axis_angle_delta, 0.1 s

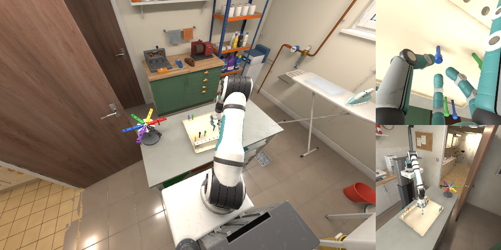R 551 -328 110, 0 0 -100, 50 87 0, 27, tips 0 -22 146, 109 -35 133, 13 17 146, -12 17 147, -113 -37 129. Base. Camera 13 155 933, 58 -24 -78, -39 -92 0

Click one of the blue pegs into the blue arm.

position: 0.0 0.1 -1.3; thumb: 0.0 0.0 0.0; index: 0.4 -0.1 -0.4; middle: 0.0 0.0 0.0; ring: 0.0 -0.1 0.0; little: 0.0 0.0 0.0
base: 0.0 0.0 0.0
